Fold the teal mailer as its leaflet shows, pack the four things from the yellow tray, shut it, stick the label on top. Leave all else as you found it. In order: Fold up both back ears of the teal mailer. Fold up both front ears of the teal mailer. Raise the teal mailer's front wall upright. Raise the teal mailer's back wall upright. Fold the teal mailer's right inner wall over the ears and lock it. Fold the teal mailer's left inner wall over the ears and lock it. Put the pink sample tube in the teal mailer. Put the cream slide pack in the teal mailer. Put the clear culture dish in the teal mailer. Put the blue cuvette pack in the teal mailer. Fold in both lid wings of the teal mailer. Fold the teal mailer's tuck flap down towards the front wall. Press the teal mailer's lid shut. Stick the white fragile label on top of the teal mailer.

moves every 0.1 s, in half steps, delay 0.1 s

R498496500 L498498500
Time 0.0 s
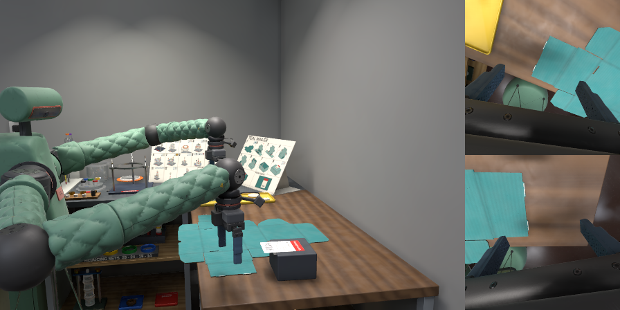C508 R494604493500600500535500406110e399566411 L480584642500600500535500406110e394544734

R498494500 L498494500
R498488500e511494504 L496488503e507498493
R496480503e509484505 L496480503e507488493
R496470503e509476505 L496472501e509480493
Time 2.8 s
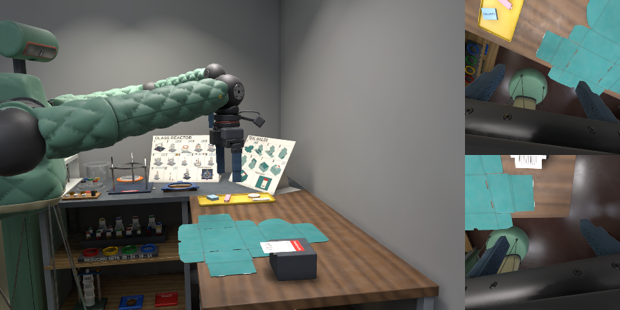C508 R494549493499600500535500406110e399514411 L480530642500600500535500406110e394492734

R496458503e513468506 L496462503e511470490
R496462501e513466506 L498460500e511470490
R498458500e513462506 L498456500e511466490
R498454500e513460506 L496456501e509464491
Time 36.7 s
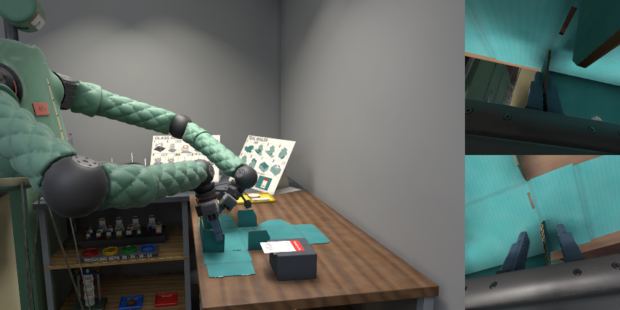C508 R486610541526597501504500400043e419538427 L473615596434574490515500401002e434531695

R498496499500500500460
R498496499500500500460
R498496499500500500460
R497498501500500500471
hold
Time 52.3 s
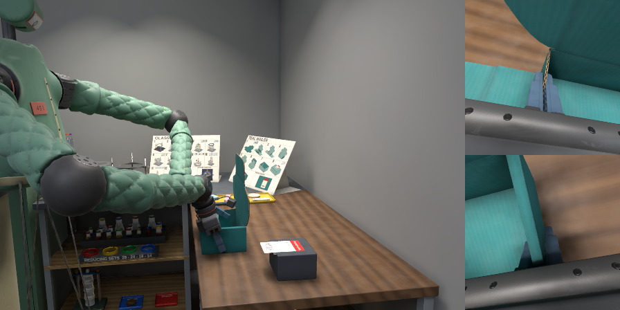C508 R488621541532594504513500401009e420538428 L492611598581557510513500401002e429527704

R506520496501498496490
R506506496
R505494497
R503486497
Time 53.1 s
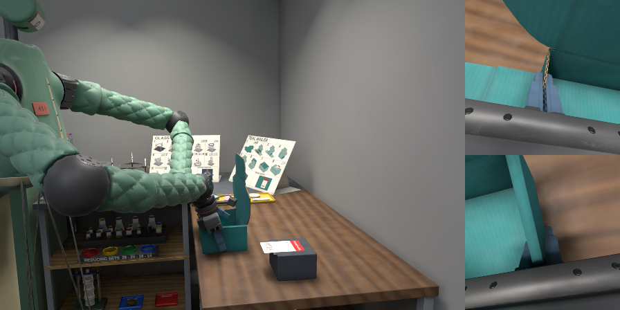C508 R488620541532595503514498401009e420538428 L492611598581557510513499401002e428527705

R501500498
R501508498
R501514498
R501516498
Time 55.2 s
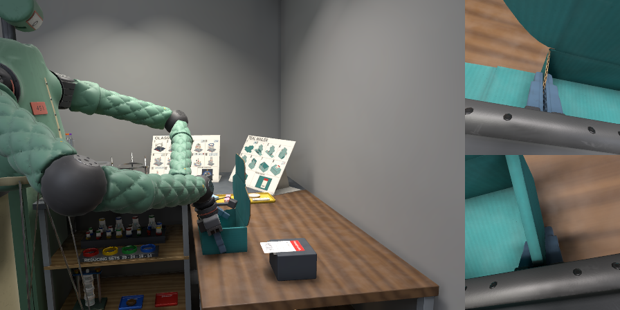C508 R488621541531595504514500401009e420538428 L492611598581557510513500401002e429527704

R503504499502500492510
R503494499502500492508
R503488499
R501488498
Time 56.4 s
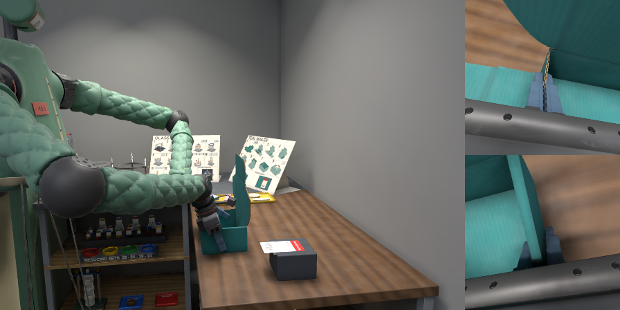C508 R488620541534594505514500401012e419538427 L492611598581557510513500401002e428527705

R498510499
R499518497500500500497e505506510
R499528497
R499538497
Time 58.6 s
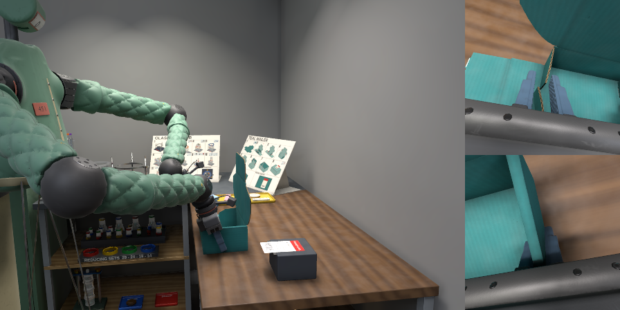C508 R489620541534594505513500401009e419538427 L481599600575566505511496401018e424520713

L494490538483506532497
R498500499 L495494534483506532494
L496496532483506532500e471460537
L496494532483506532497
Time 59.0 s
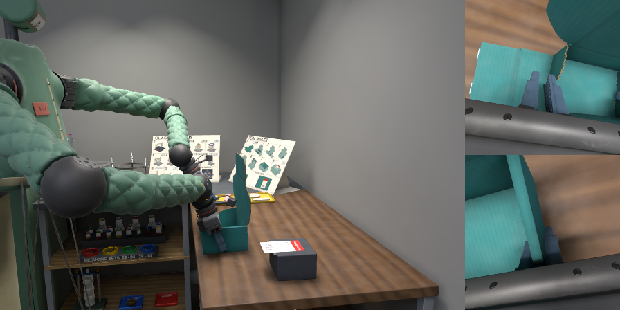C508 R489620541534594505513500401009e419538427 L479597608557582493509485401012e415512725

L496492532484506530500
L495494534484506530500
L495494534484506530500
L495494534483508532500
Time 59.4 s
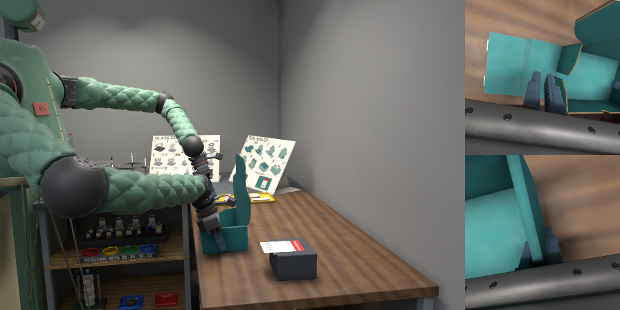C508 R488620541534594505513500401009e419538427 L479597616536591480509475404008e408504733

L493496535481508532500e482484515
L491500541480506529497e477492518
L490510549475506524500e467504523
L490524558471506518500
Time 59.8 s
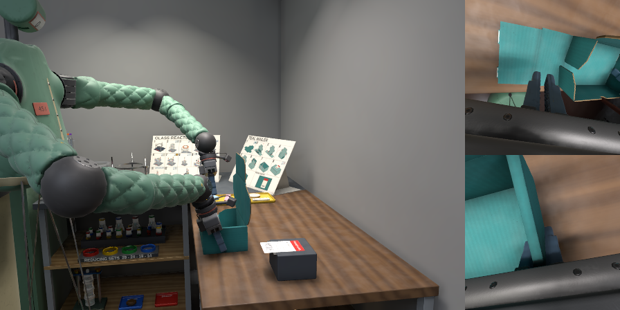C508 R489620541534594505513500401009e419538427 L478597625514592464511463408001e401500739

L488542563470504509500
L488554568468502502500
L488558570467500498500
L488554563470500495500
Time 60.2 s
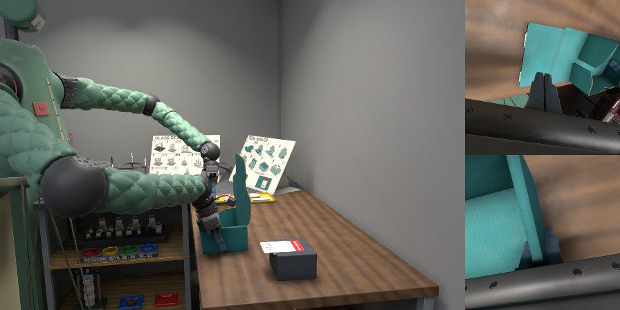C508 R488620541534594505513500401009e419538427 L476607640507582443511443419001e388506746

L491534539480500496500
L496510511
hold
hold
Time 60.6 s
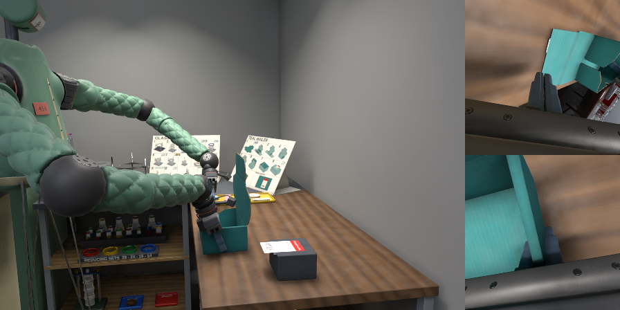C508 R488620541534594505513500401009e419538426 L475613647509574434510433426001e379512749

hold
hold
hold
R498496499 L497496497
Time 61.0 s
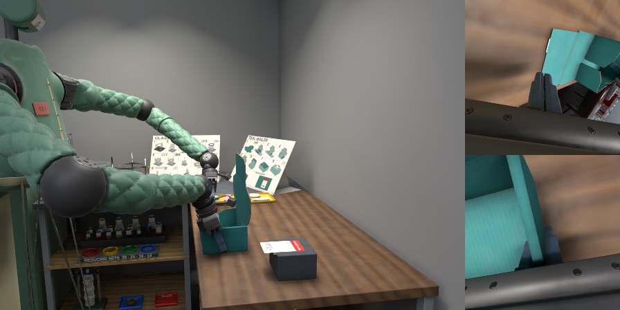C508 R488620541534594505513500401009e419538427 L475613647509574434510433426001e379512749

L497496495
R497496497
hold
hold
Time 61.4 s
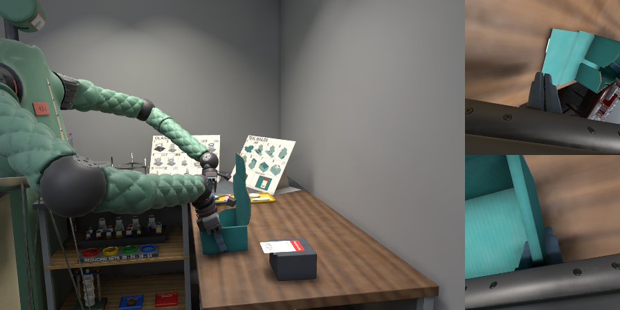C508 R488620541534594505513500401009e419538426 L475613646509574434510433426001e379512749

L498494455e535506482
L498492409e559510469
L498490390e569508462
L499490394e568510459
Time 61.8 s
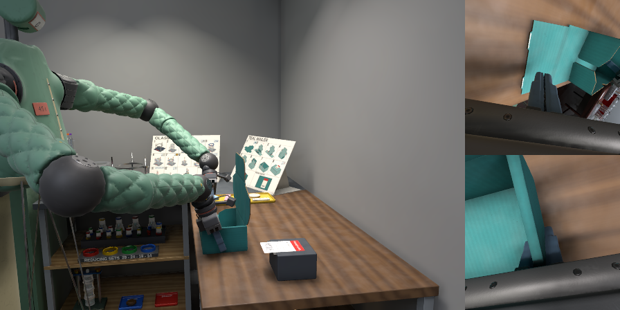C508 R488620541534594504513500401009e419538426 L475612634509574434510433426001e385513747

L497490392e572510454
L496490396500498500500e573508450
L500492403e569510449
L504496411e565512450
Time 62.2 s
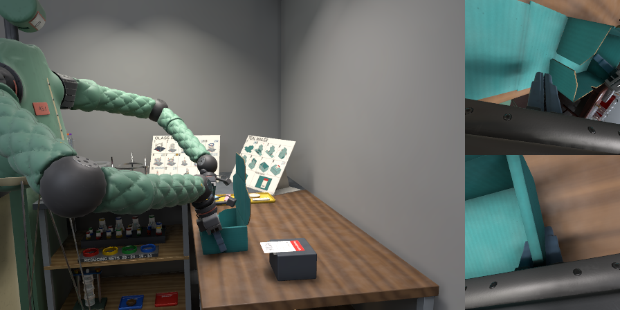C508 R488620541534594505513500401009e419538426 L475611611509574434510433426001e399513738

L505496432e552512456
L505498453e538510466
L502498463e533510469
L500498475
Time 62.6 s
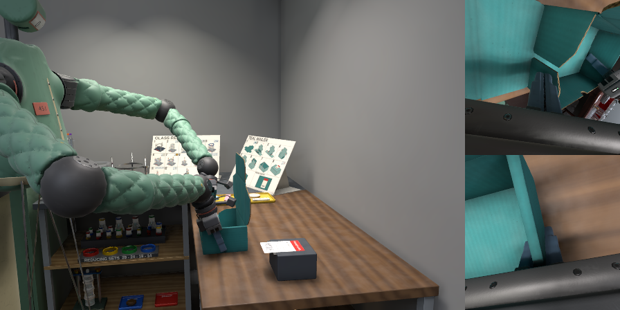C508 R488620541534594505514500401009e419538427 L476611597509574434510433426000e409514730

L494496519
L488494568
L487496592e443504545
L490498596e445502541
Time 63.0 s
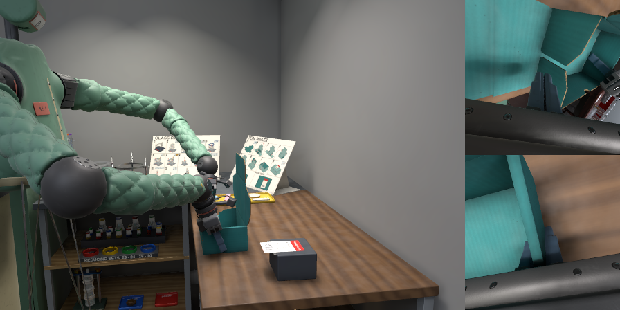C508 R488620541534594505513500401009e419538427 L475611605510575434511433426001e406514733

L497500592e449506534
L499504592e450504532
L498504590e456504526
L499502592e457504524
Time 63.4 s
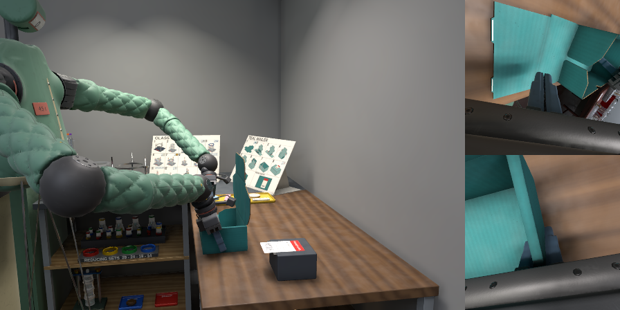C508 R488620541534594505513500401009e419538426 L475612626510574434510433426001e392513742

L500504590e462506519
L500502584e467502517
L498500552
L499498516
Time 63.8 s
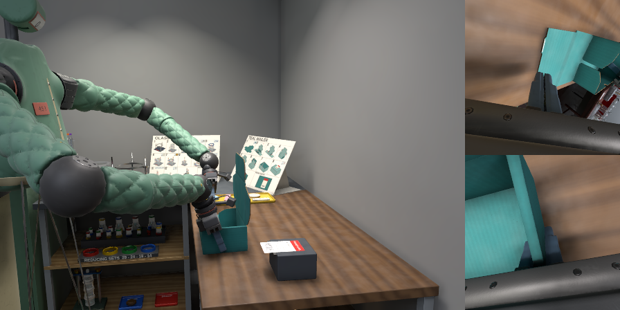C508 R488620541534594505513500401009e419538426 L475613646510574434511433427001e381512749

hold
hold
R498496499506500500490 L498506493
R498494499510500501500 L497516489
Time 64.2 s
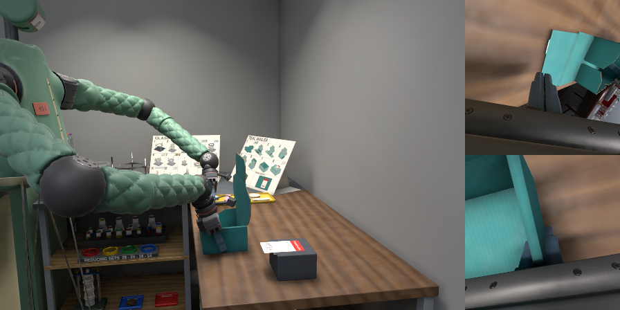C508 R488620541534594505513501401009e419538426 L475613646510574434510433426001e380512749

R499496497512500502500 L498520487
R499496496512500502500 L501520485
L501520485
L499516483
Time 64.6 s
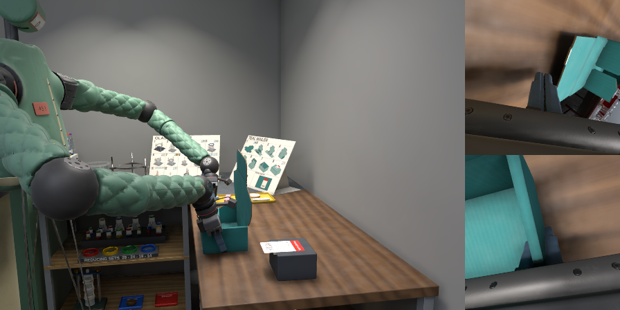C508 R489620540533594512513508401009e416539424 L475619643509574434510433426001e382514748

L502508469
L504494455
L504468455e533494483
L504440463e524480491
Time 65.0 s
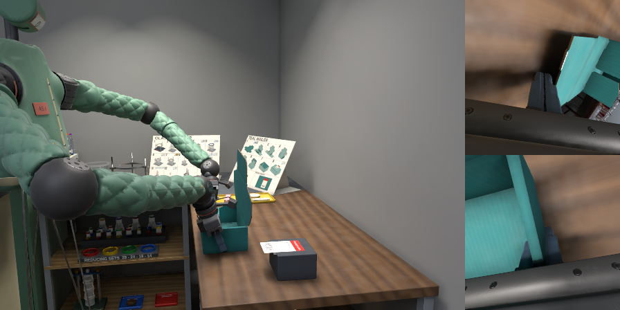C508 R489620541533594512513508401009e416539423 L476620636509574434510433426000e386517745

R495496503496500499500 L504418457e523472493
R495498503492498498500e519496519 L505412447e532472487
R497500503490498497500 L508418435510500501500
R498502499490498499500 L509432427520500502514
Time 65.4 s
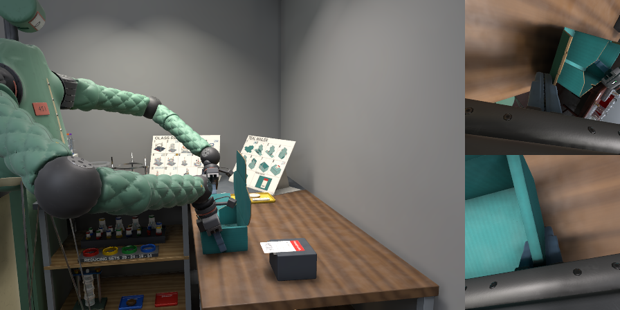C508 R488620541534594508513504401009e417538425 L478603627510575435511434426000e390510745

R499502497 L509450427524500504500
R500498500498498499500 L509464427526500504532
R498498499 L506480435528500503500e589466434
L506488437532502504524
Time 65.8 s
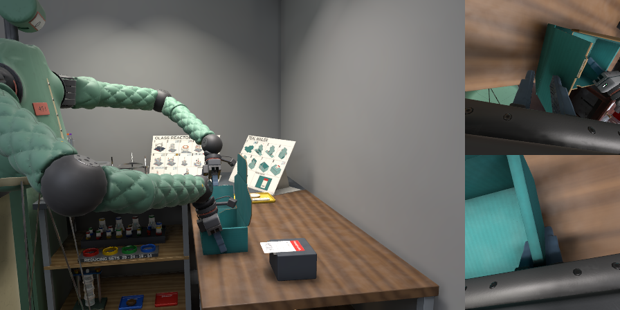C508 R489621541533594505514500401009e419538427 L480594611507586450512449415032e404501736

R498498499501500498500 L506496443532500504500
R498498499 L505504447532500504516
L503512453530500506500
L504518457528500505507
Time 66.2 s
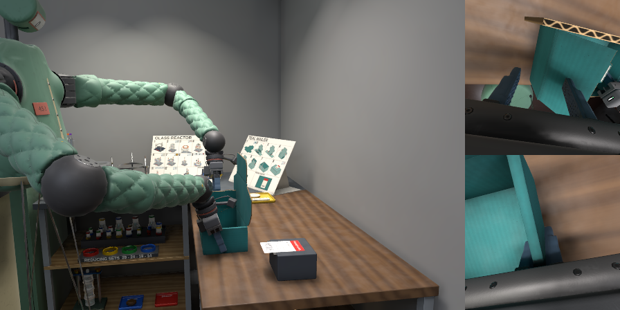C508 R488621541533594505514500401009e419537427 L482594600504596472513472405065e422494721

L502522463525500502500e565492416
L501524465522500503500e558496420
L501524471522500503500
L500524481518502502500
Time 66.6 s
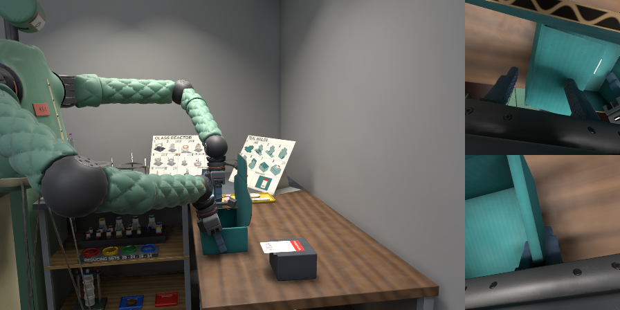C508 R489621541533594505514500401009e419538427 L483599592502599490514490402072e435491704

L497530489515500494500
L497534495513500487496
L496540501508500482500
L497544503505500478493
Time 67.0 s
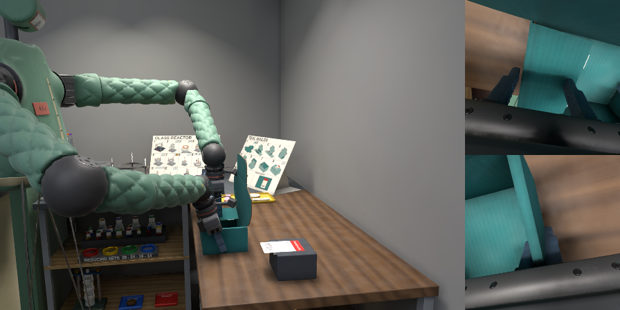C508 R488621541533594505514500401009e419537427 L483607589508600501514500401068e441492695

L497544510503500478500e507524485
L498540514503500478487e502526492
L497524516502500480500e499526497
L494514517504500480484e497518503
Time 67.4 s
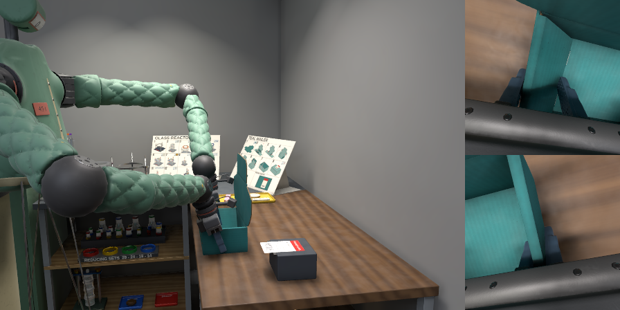C508 R488621541533594505514500401009e419537427 L483616591524597503514500401048e441496694

L495504515503500484500e500508500
L496498511501500490487e499504504
L498496512e496508505
L496496511e500502500
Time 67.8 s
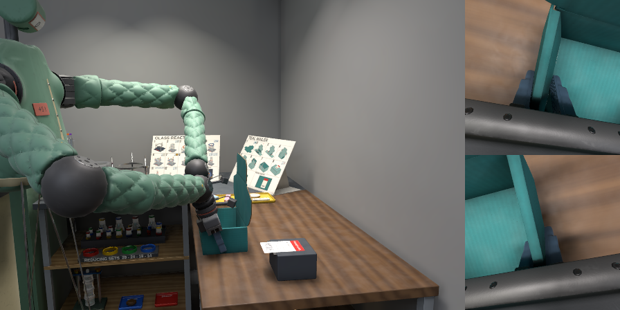C508 R488621541533594505514501401009e419538427 L483616594534594504514499401025e440498696

Le505504491
hold
L499498504504500499496
L499498504504500501490
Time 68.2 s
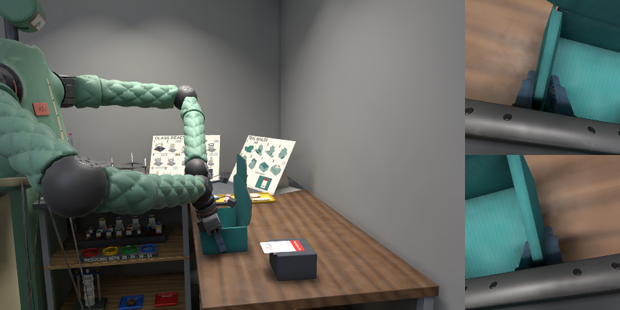C508 R488621541533594505514501401009e419538427 L482616595534594504514499401022e439498697

hold
L497500503504500499491
L497500501504500499491
L496498501504500501492
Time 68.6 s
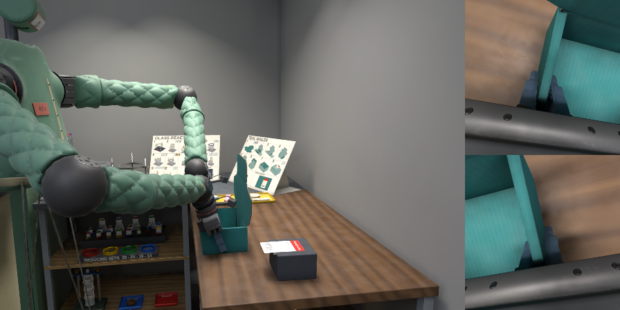C508 R488621541533594505514500401009e419538427 L482616595534594504514499401013e439498698

L496498499502500501494
L497498497502500501495
L497500497500502500497
L499510497
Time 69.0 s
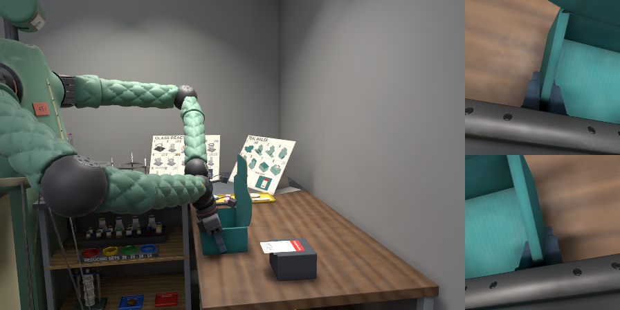C508 R488621540533594505514500401009e419537427 L482616595534594505514500401009e439498697

L496522499
L496532499500500500500
L496540499500500500508
L498538499
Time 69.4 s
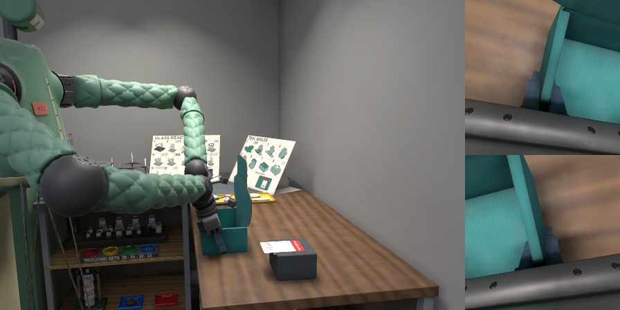C508 R488621540533594504513500401009e419537427 L482618595534594505514501401010e439499697

hold
hold
L500514500500500500490e506510487
L500516500e507512485
L500524500e507516485
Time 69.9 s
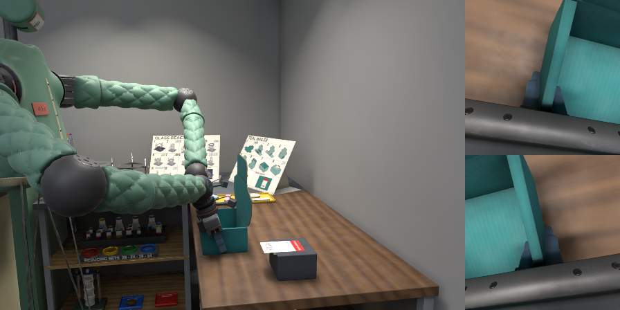C508 R488621540532594504514500401009e419537427 L482621595533594505514501401010e440501696

L501532498
hold
L500534500
hold
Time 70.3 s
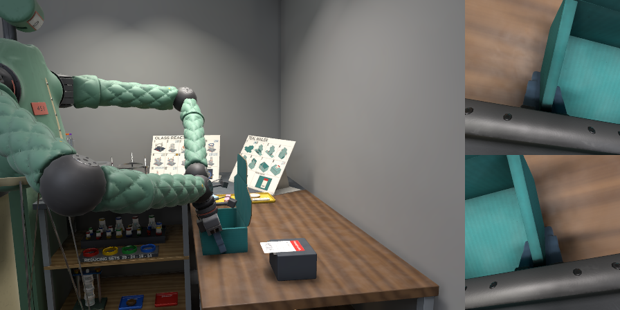C508 R488621540533594504514500401009e419538427 L482621595533594505514501401009e440500695

hold
hold
hold
hold
